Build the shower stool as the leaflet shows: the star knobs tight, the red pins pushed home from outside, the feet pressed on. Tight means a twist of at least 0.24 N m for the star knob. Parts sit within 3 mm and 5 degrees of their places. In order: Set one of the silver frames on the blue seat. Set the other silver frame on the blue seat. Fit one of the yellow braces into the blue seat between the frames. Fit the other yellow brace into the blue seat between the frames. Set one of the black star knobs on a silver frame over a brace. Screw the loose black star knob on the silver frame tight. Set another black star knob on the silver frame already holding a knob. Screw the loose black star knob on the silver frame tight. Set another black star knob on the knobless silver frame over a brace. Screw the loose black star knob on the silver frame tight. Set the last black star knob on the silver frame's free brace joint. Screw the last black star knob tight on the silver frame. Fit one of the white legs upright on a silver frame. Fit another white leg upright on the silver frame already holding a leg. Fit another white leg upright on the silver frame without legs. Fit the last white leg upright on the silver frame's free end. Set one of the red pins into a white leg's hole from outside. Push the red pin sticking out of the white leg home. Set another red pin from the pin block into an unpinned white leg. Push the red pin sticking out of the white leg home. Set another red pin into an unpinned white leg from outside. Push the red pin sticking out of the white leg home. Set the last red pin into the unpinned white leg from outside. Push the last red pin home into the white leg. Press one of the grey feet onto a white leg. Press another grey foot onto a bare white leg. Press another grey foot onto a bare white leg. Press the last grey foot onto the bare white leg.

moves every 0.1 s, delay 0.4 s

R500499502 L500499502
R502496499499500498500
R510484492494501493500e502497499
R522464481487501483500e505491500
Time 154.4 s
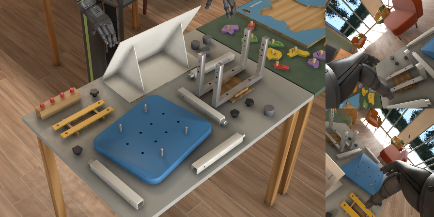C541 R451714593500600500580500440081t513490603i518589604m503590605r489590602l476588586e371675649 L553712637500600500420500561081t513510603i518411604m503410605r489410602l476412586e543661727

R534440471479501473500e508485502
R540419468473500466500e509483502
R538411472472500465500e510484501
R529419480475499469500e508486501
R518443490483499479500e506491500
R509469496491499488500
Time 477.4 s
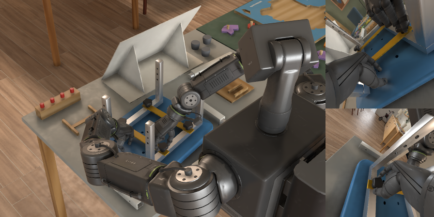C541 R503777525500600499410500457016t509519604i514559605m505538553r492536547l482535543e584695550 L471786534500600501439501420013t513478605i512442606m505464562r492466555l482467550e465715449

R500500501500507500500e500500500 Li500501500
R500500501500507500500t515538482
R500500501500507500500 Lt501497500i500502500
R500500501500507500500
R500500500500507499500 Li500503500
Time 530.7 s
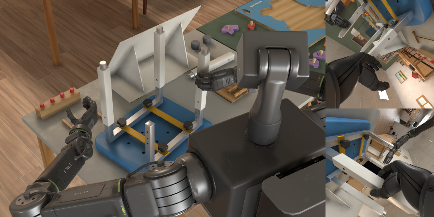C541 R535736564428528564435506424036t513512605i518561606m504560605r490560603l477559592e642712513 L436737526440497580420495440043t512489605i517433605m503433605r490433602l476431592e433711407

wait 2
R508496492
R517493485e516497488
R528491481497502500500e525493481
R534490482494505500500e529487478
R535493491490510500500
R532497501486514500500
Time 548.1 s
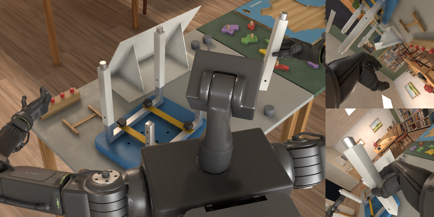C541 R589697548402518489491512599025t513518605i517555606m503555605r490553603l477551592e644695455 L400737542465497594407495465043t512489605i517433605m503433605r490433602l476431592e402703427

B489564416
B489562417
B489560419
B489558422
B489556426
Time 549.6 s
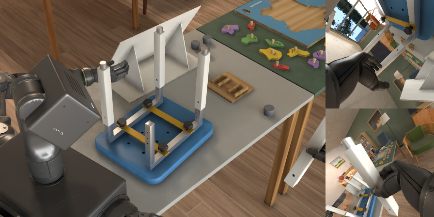C541 R594697446427519566569512572025t513517605i518555605m503554605r489553603l477551592e561695343 L465737584547497588412495547043t512489605i517433605m503433605r490433602l476431592e380703506

B496514480
B498510486
B499506493
B500504499
B500509504
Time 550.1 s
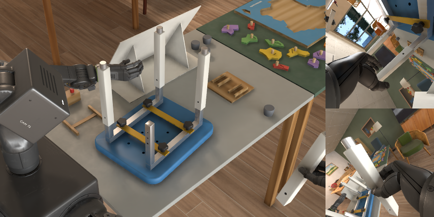C541 R587697432437519575577513562025t513517605i518555605m503554605r489553603l477551592e541695334 L477737585558497581419495558043t512489605i517433605m503433605r490433602l476431592e382703519

B499519508
B498530512
B498540516
B498549520
B497556523
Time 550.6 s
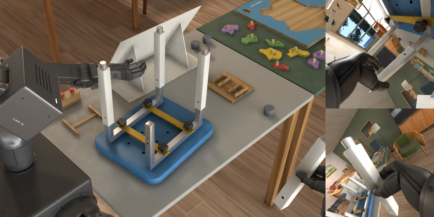C541 R585698430438518577579513560025t513517605i518555605m503554605r489553603l477551592e536695334 L479737586560497580420495560043t512489605i517433605m503433605r490433602l476431592e382703522

B497561525
B497565526
B496568527
B496569528
B496568528
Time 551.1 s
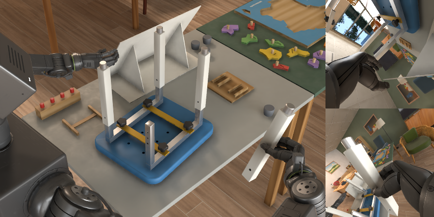C541 R568697451434519573575512565025t513517605i518555605m503554605r489553603l477551592e523694355 L454737602555497583417495555043t512489605i517433605m503433605r490433602l476431592e357703534

B496566527
B496562526
B497556523
B498549520
B498541517
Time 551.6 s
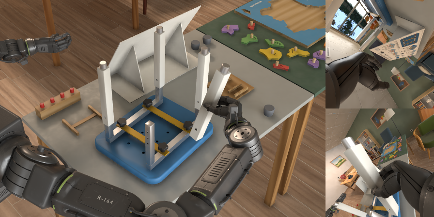C541 R532697492427519565568512572025t513517605i518555605m503554605r489553603l477551592e500694389 L402737629546497589411495546043t512489605i517433605m503433605r490433602l476431592e317702550

B499531513
B499521509
B500511504
hold
hold
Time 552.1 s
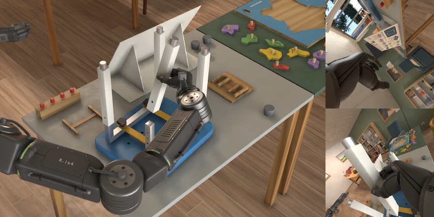C541 R502697520422519559562512578025t513517605i518555605m503554605r489553603l477551592e479695414 L361738646539497592408495539043t512489605i517433605m503433605r490433602l476431592e284702560

hold
hold
hold
hold
R500499497
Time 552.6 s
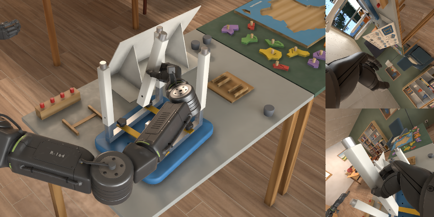C541 R496697525421518558560513579025t513517605i518555605m503554605r489553603l477551592e475695419 L354737648537497593407495537043t512489605i517433605m503433605r490433602l476431592e277702561

R502499493e499504499
R505499488e498507497
R508500483e496510494
R510500478501501500500e496509492
R511500476e495510491
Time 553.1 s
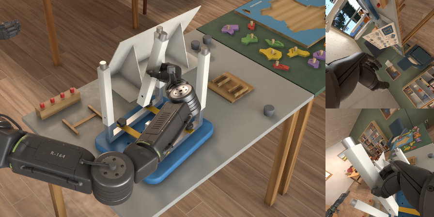C541 R496697525421519558560513579025t513517605i518555605m503554605r489553603l477551592e475695419 L353737648537497593407495537043t512489605i517433605m503433605r490433602l476431592e277702561

R510499477500501500500e496509493
R508499482e497506495
R504499489500501500500e498505497
hold
hold
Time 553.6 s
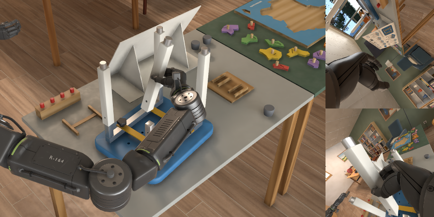C541 R500697518421518559561512578025t513517605i518555605m503554605r489553603l477551592e473697416 L354737648537497593407495537043t512489605i517433605m503433605r490433602l476431592e277702561

hold
hold
R498504499500500499500
R498510499501499499500m500498499e498511502
R497515499501499498500e498515503
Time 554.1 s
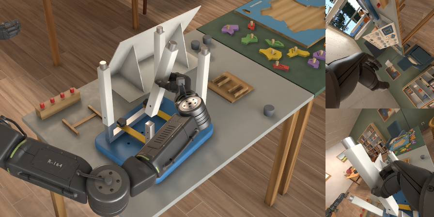C541 R503698514422518560562512577025t513517605i518555605m503554605r489553603l477551592e472699414 L354737648537497593407495537043t512489605i517433605m503433605r490433602l476431592e277703561

R497516499502499498500e497518503
R498515499e497516503
R498513499e498515504
R498511499e498514504
R498508499e498512504
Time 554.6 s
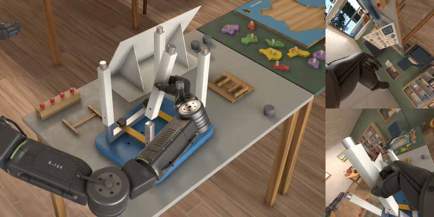C541 R502701514422519559562511578025t513517605i518555605m503554605r489553603l477551592e472701414 L354737648537497593407495537043t512489605i517433605m503433605r490433602l476431592e277702561

R498507499e499508503
R498505499
R497503499
R495500499501500499500
R493499498
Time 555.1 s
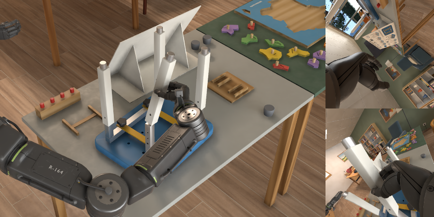C541 R502706514422519559562509578025t513517605i518555605m503554605r489553603l477551592e471707415 L354737648537497593407495537043t512489605i517433605m503433605r490433602l476431592e277703561

R490499498501499497500
R488498498500500494500
R486498498501500491500e496502492
R485498498501500489500e495504492
R485498497501499489500e495507494
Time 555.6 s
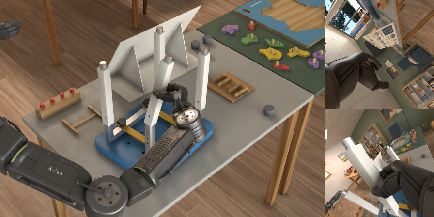C541 R501708514422519559562508578025t513517605i518555605m503554605r489553603l477551592e470708415 L354737648537497593407495537043t512489605i517433605m503433605r490433602l476431592e277703561

R485498497501500489500e495504492
R486499498501500489500
R490501498
R496503499
R500505499
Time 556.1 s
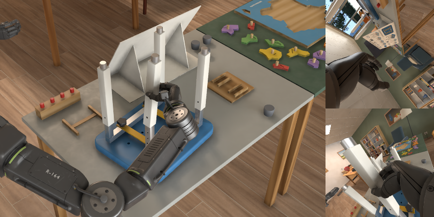C541 R495708513425529559562499579025t513517605i518555605m503555605r489553602l477551592e469709411 L353737648537497593407495537043t512489605i517433605m503433605r490433602l476431592e277702561

R502507499
hold
R500502499
hold
hold
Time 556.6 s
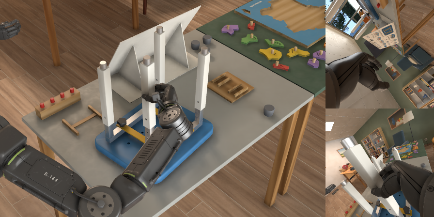C541 R493709513428535560562493579025t513517605i518555605m503555605r489553602l477551592e467710409 L353737648537497593407495537043t512489605i517433605m503433605r490433602l476431592e277702561

R499510499
R500521499
R500533499
R500538499
R499540499e493521506
R499540499501500499500e493520506
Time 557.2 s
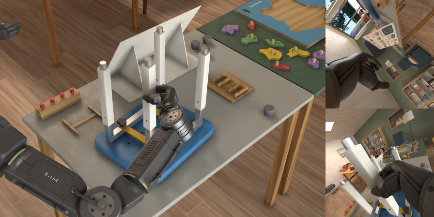C541 R494710513427534560562493579025t513517605i518555605m503555605r489553602l477551592e467711409 L354737648537497593407495537043t512489605i517433605m503433605r490433602l476431592e277702561

R499534499
R499528499
R499519499500500500500
R499513499
R499507499
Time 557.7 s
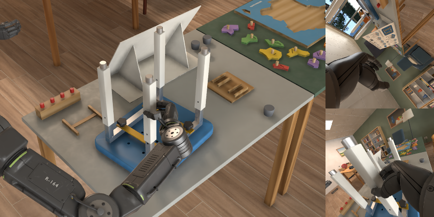C541 R494727513427534560561493579025t513517605i518555605m503555605r489553602l477551592e464720411 L354737648537497593407495537043t512489605i517433605m503433605r490433602l476431592e277703561

hold
hold
hold
Rt499507499i500496499m500499500r500498499
Rt499500500i500499500m500499500r500499500
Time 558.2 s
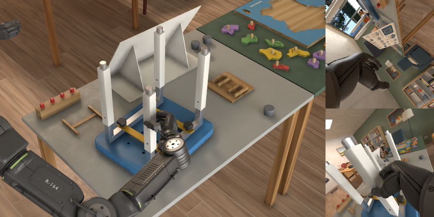C541 R494736513428534560561493579025t513517605i518555605m503555605r489553602l477551592e462724413 L354737648537497593407495537043t512489605i517433605m503433605r490433602l476431592e277703561

Rt500499500i500501500m500501500r500501500l500501500
Rt500499500i500502500m500502500r500502500l500502500
Rt500498500i500503500m500503500r500503500l500503500
Rt500498500i500503500m500503500r500503500l500504500
Rt500494499i500509499m500509500r500512500l499512500
Rt500496499i500509499m500509500r500512500l500514500
Ri500507500
Rt499500500l501506500
Rm500501500
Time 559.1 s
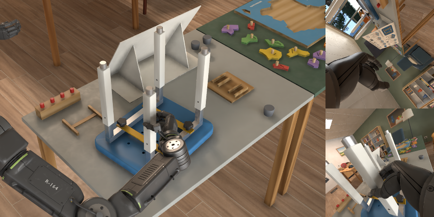C541 R494736513428534560561493579031t513514605i518558606m503558605r489556603l477554592e462725413 L353737648537497593407495537043t512489605i517433605m503433605r490433602l476431592e277703561

Rl500501500
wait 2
R505496495
R512493489
R518490483
R521489480
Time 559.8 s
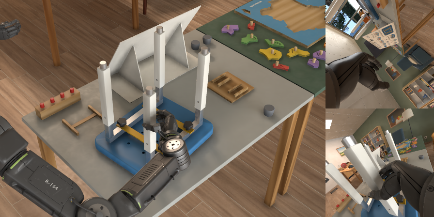C541 R494736513428534560561493579044t512511604i518567605m503567605r489568603l477569592e462725413 L353737648537497593407495537043t512489605i517433605m503433605r490433602l476431592e277703561

R519490482
R516491486
R509494491
hold
hold
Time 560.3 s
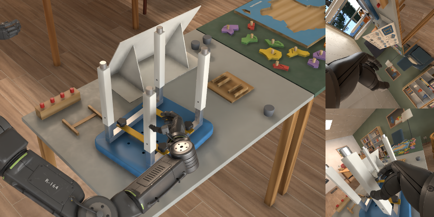C541 R499733509428534560561493579044t512511604i518567605m503567605r489568603l477569592e463723413 L353737648537497593407495537043t512489605i517433605m503433605r490433602l476431592e277703561

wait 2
Rt500498501i500503501m500502501r501499499
Rt500492501i501510501m501508501r501487495l500496500
Rt500484500i502516500m501515501r501471481l503478494
Rt500482498i502516498m502519500r502470465l506465477
Rt500487498i501512498m502515499r503482463l505470463
Rr502494474l503487466
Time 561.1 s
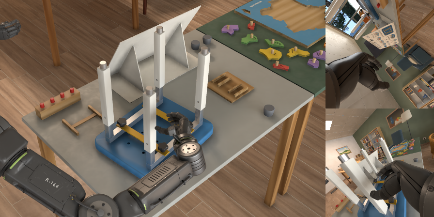C541 R504731505428534560561493579044t512511604i518568606m503567605r489568603l477569592e464721413 L354737648537497593407495537043t512489605i517433605m503433605r490433602l476431592e277703561

Rr500499488l501498483
Rm500501500
R499498499t500502501i500494501m500497500r500500498l500501497
R499489499t500508501i500489501m500491500
R499476500t500512501i500486501m500488500e505486496
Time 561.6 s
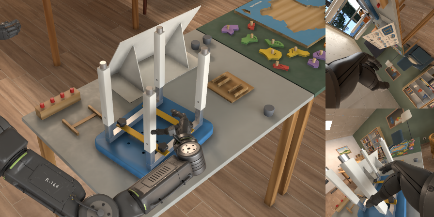C541 R504731505428534560561493579081t512490603i520589604m505589605r492534561l482532557e464721413 L354737648537497593407495537043t512489605i517433605m503433605r490433602l476431592e277703561

R499459500t500511501i500488500m500488500
R498445500i500490500m500488500
R494437502500499499500t501504499i500496500m500495500
R488434506500498498500t500503498i500497500m500495500
R477440515499497495500t500504499i501500500m500499500e510466497
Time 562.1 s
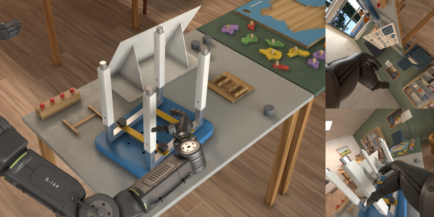C541 R504728505428534560561493579072t512496604i520578605m506581605r492534556l482533550e464720412 L354737648537497593407495537043t512489605i517433605m503433605r490433602l476431592e277703561

R466448523499496493500t500501500i500496500m500495500r500500499e510465499
R455463530499494491500t500501500i500499500m500498500r499500500
R448476535499492490500t500502500m500499500
R444487537498492489500t500508500i500498500m500498500r500500499l500500499
R443494538498492488500t500501500i500501500m500501500r501500500l501500500
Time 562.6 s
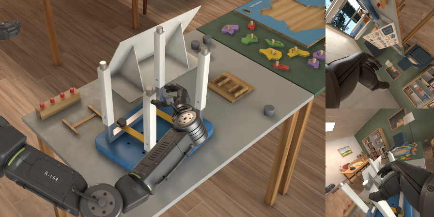C541 R500704507427536558560492580051t513506605i520569605m505570605r492534556l482533550e469707410 L354737648537497593407495537043t512489605i517433605m503433605r490433602l476431592e277702562

R442497538498492488500t500501500m500501500
R442498540498492488500r500500501l500500501
R442498541498492488500
R441498541498491488500
R440497541499491488500
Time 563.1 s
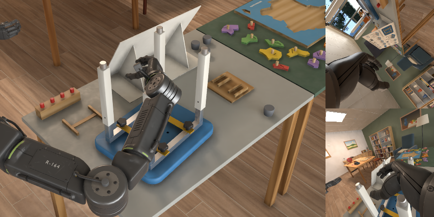C541 R480694522428549550550486586044t513511605i520567605m505567605r492534555l482533549e472697413 L353737648537497593407495537043t512489605i517433605m503433605r490433602l476431592e277703561

R440497541499491488500
R440498540499492487500
R441499540498492487500
R441502540498491487500
R442506540498491487500
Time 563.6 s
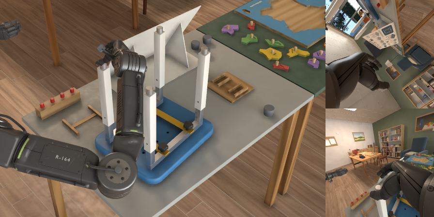C541 R455694538432562539536482592046t513510605i520569605m505569605r492534556l482533550e476705432 L354737648537497593407495537043t512489605i517433605m503433605r490433602l476431592e277703561

R443514538498490486500
R446524536497490485500
R451535532497489484500
R457545528497489484500e480505539
R464553523498489484500
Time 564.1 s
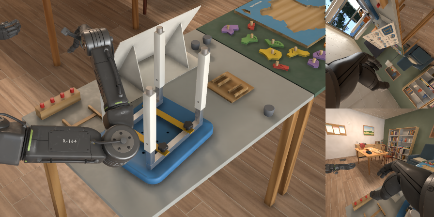C541 R431695555440575529520479596046t513510605i520569605m505569605r492534556l482533550e473707459 L353737648537497593407495537043t512489605i517433605m503433605r490433602l476431592e277702561

R469558520498489484500
R472561518498489484500
R473562517497489484500
R474562516497489484500
R474561516497490485500
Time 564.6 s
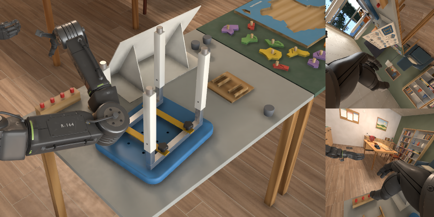C541 R411710568455588517500481598046t513510605i520569605m505569605r492534556l482533550e465709478 L353737649537497593407495537043t512489605i517433605m503433605r490433602l476431592e277702561

R474562515498490485500
R474562515498490485500
R475560515498490485500
R476558514498490486500e468509522
R480554512498492488500
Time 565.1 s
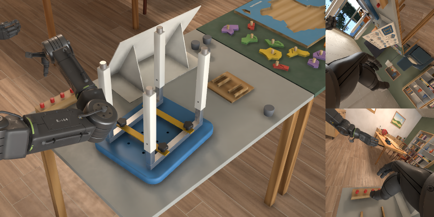C541 R400736576475596508481487597046t513510605i520569605m505569605r492534556l482533550e456715488 L353737649537497593407495537043t512489605i517433605m503433605r490433602l476431592e277702561

R485549509499493490500
R491541504
R496531501
R499519499
hold
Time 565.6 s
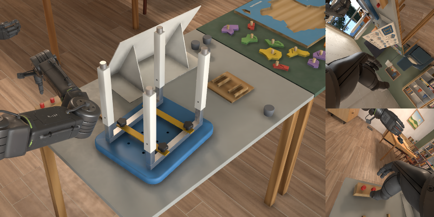C541 R390762582494600502465496594046t513510605i520569605m505569605r492534556l482533550e443720497 L353737649537497593407495537043t512489605i517433605m503433605r490433602l476431592e277702561

hold
hold
hold
hold
hold
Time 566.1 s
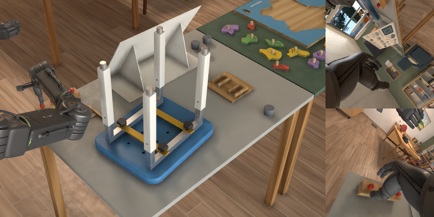C541 R388775584499600501461499592046t513510605i520569605m505569605r492534556l482533550e437724498 L353737649537497593407495537043t512489605i517433605m503433605r490433602l476431592e277702561

R502499498
hold
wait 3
R500503499t500505500i500495500m500495500
R499507499
R499512499t500505500i500495500m500495500
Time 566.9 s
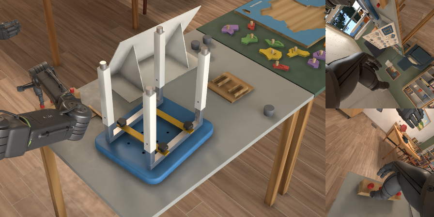C541 R388775584499600502461498592046t513510605i520569605m505569605r492534556l482533550e437724498 L353737649537497593407495537043t512489605i517433605m503433605r490433602l476431592e277702561

R499513499500500499500t500504500i500495500m500495500
R500514498t500504500i500494500m500495500
R500513498t500504500i500495500m500495500
R500512498500500500500t500504500i500494500m500495500
R500509499t500505500i500494500m500495500
R500505499t500505500i500494500m500495500
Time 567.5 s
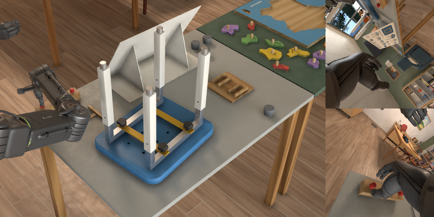C541 R388778584500600501461499592035t513516605i520563605m505563605r492534556l482533550e436726498 L353737649537497593407495537043t512489605i517433605m503433605r490433602l476431592e277702561

Rt500505500i500494500m500495500
Rt500505500i500494500m500495500
Rt500505500i500494500m500495500
Rt500505500i500494500m500495500
Rt500501500i500493500m500499500
